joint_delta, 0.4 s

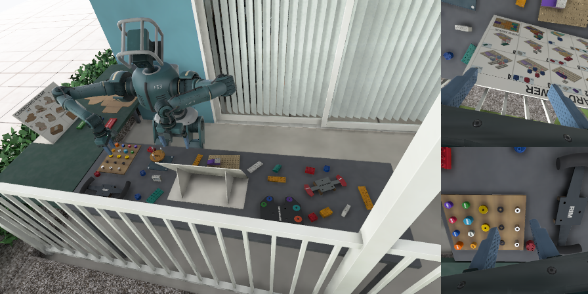R joints 110 55 -113 125 -84 79 -37, 368 -212 191, 0 0 -100, 97 23 0, 46. L joints 129 52 -113 104 115 -92 49, 429 248 338, 0 -2 -100, -1 100 -2, 105. Torso joints 404. Base. Camera 1160 736 1129, -66 -25 -71, -22 97 -13

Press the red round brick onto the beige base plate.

R476538486477470491336500 L474468500602486574672442 B500500500
